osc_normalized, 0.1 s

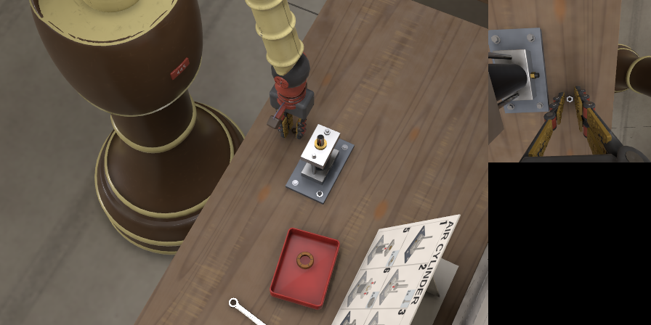R 488 81 20, 0 0 -100, -98 -22 0, 21. Camera 1104 -602 1767, -34 28 -90, 75 66 -8

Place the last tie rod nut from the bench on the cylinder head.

[0.000, 0.000, 0.000, 0.000, 0.000, 0.000, 0.86]
